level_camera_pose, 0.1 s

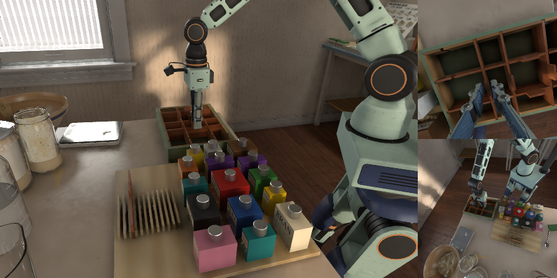R -33 410 848, 0 100 1, -27 0 96, 19. Base. Camera 480, 1 49 87, 100 -2 0
R492602462500600501473500596019 B500500500

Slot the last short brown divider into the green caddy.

R492597462
